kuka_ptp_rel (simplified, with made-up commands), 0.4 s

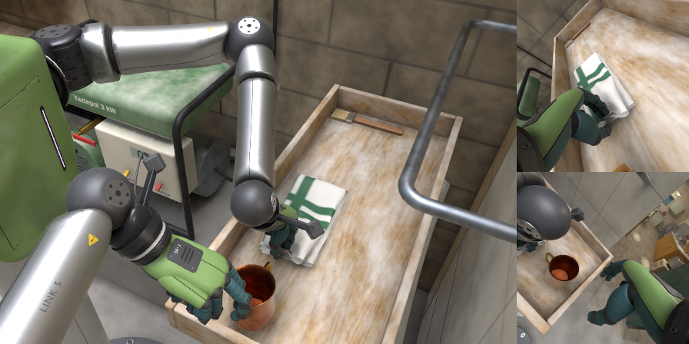R joints 85 42 -77 133 57 -97 83, 440 -101 1083, 0 -1 -100, 100 5 0, 73, tips 15 3 125, 24 91 126, 6 91 126, -10 40 66, -21 39 60. L joints 94 24 -114 102 76 -96 157, 499 137 927, -1 -10 -100, -21 -97 10, 17, tips 15 -32 124, 24 -64 125, 6 -64 125, -10 -41 61, -21 -40 55. Camera 591 -405 1627, -19 72 -67, 97 26 1

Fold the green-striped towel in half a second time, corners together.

R: GRIP(72.6)
L: PTP_REL {A1 0.52, A2 -1.42, A3 1.53, A4 0.08, A5 1.52, A6 -1.71, A7 0.70}
L: GRIP(22.5)
L: SET_ring({ring_x 0.1, ring_y 0.0, ring_z 1.9})
L: SET_little({little_x -0.2, little_y 0.0, little_z 1.3})
